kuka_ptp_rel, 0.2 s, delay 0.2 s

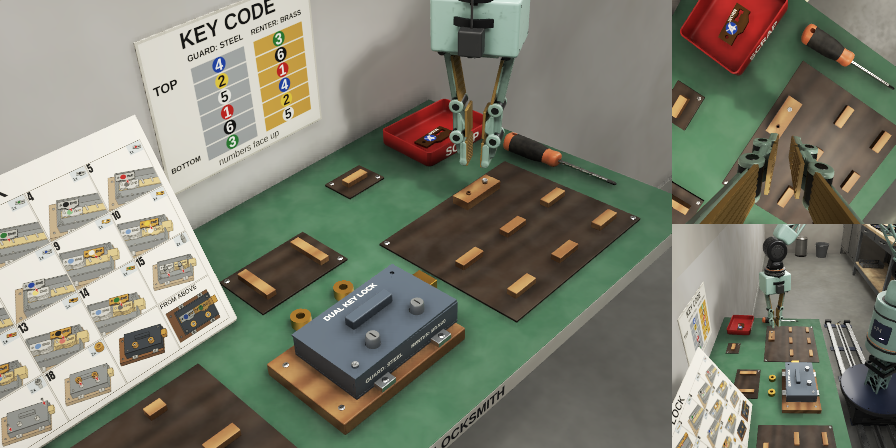R joints 14 36 107 2 37 80, 745 -166 110, 0 2 -100, -100 10 0, 18. Torso joints 89. Base. Camera 619 887 750, 26 -77 -59, -96 -26 -8

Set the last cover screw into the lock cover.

PTP_REL {A1 0.52, A2 1.73, A3 0.39, A4 -0.19, A5 -2.05, A6 0.82}
